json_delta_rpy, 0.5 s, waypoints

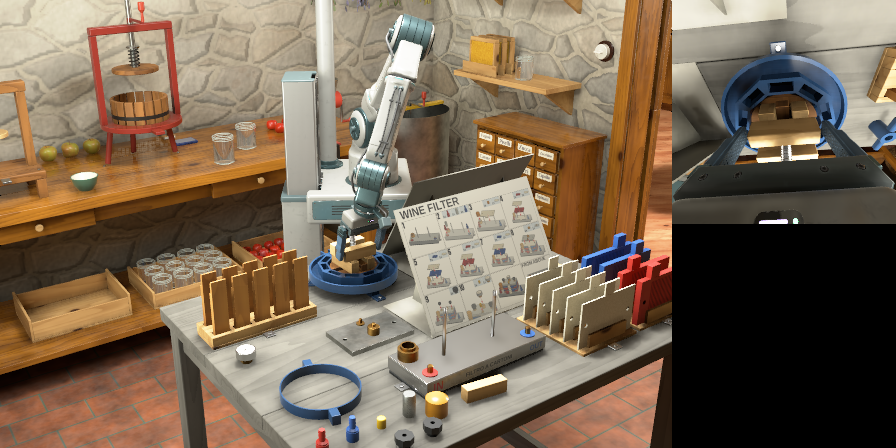R 16 -357 96, -16 23 -96, -83 -56 0, 106. Base. Camera 24 -2160 882, -3 93 -37, 100 3 -2

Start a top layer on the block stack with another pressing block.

{"arm": {"position": {"x": 10.3, "y": 1.7, "z": 108.5}, "rotation": {"roll": 1.1, "pitch": 0.4, "yaw": 10.8}}}
